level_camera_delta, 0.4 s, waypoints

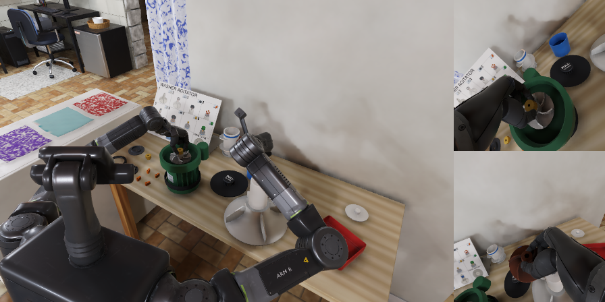R 89 562 791, -32 62 72, 91 0 40, 11, tips 15 28 124, 15 64 125, 7 45 63, -10 43 56, -22 42 51. L -184 732 962, -1 100 0, -66 0 -75, 7, tips 13 -31 123, 20 -62 125, 7 -44 66, -10 -40 59, -21 -40 53. Base. Camera 928, 1 61 80, 100 -2 0

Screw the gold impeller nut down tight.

R500499500500499500489t503522493i504477491m500500500r500500501l500500500 L498500503500589499493t505472489i500525488m500499497r499499498l500499498 B500500500
